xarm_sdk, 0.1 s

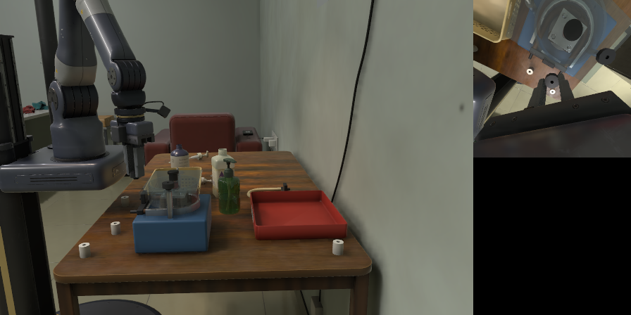R 277 -223 184, 0 1 -100, 74 -67 0, 26. Base. Camera 505 -1097 414, 2 97 -23, 100 -2 -2
arm.set_servo_cartesian([276.7, -222.7, 184.4, -179.9, -0.4, 47.6])
arm.set_gripper_position(200)
base.move(0.0, 0.0, 0.0)

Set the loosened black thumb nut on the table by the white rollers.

arm.set_servo_cartesian([255.3, -245.9, 171.3, -180.2, 0.2, 24.9])
arm.set_gripper_position(0)
base.move(0.1, 0.0, 0.0)
